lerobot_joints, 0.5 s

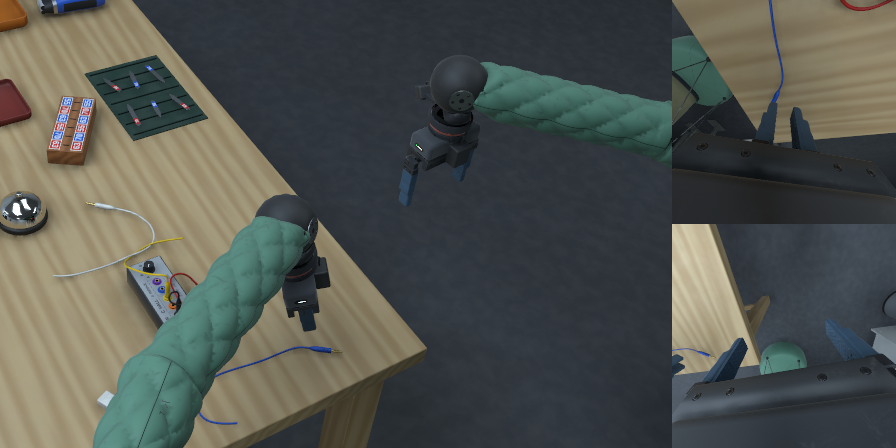R joints 98 41 -86 93 96 -99 53, 836 -203 161, 0 0 -100, 0 -100 0, 110. L joints 104 38 -104 100 112 -76 117, 774 91 71, -12 -22 -97, 86 -50 1, 20. Torso joints 466. Camera 83 742 1214, 51 -50 -70, -60 -79 12
{"right_j1.pos": 97.8, "right_j2.pos": 41.3, "right_j3.pos": -85.8, "right_j4.pos": 93.4, "right_j5.pos": 96.0, "right_j6.pos": -98.7, "right_j7.pos": 52.7, "right_grip.pos": 100, "left_j1.pos": 103.9, "left_j2.pos": 38.1, "left_j3.pos": -103.8, "left_j4.pos": 99.9, "left_j5.pos": 111.9, "left_j6.pos": -75.7, "left_j7.pos": 117.3, "left_grip.pos": 18, "t1.pos": 466.3}

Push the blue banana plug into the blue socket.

{"right_j1.pos": 97.9, "right_j2.pos": 41.3, "right_j3.pos": -85.8, "right_j4.pos": 93.4, "right_j5.pos": 96.0, "right_j6.pos": -98.7, "right_j7.pos": 52.7, "right_grip.pos": 100, "left_j1.pos": 97.7, "left_j2.pos": 39.3, "left_j3.pos": -99.7, "left_j4.pos": 97.9, "left_j5.pos": 122.8, "left_j6.pos": -75.9, "left_j7.pos": 103.0, "left_grip.pos": 18, "t1.pos": 465.8}
